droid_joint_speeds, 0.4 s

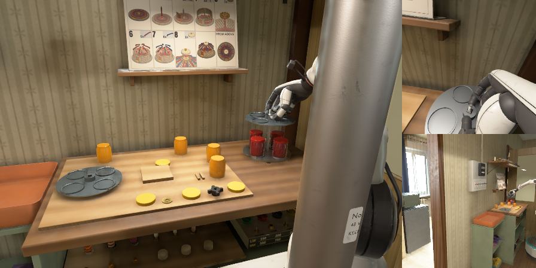R joints 37 29 83 34 60 -59, 706 -252 153, 11 45 -89, 98 -20 2, 13, tips 25 42 154, 25 89 156, 9 64 89, -14 61 80, -31 59 72. Torso joints 469. Base. Camera -219 321 443, 90 -28 -32, -30 -96 1

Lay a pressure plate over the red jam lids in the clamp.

[0.00, 0.09, 0.17, 0.26, -0.24, -0.15, 1.00, 0.000, 0.000, 0.000, 0.000, 0.000, 0.000, 0.000, 0.000, 0.000, 0.000, 0.000, 0.000, 0.000, 0.000, 0.000, 0.000, 0.000, 0.000, 0.000]
